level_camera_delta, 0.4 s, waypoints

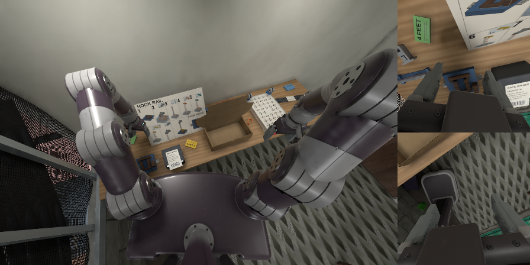R 347 560 296, 0 100 0, 100 0 0, 94. L -341 741 420, 0 100 -1, 100 0 -10, 73. Base. Head 0 60. Camera 906, 0 87 50, 100 0 0

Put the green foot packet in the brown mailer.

R498500501 L371598531500500500500 B500500500
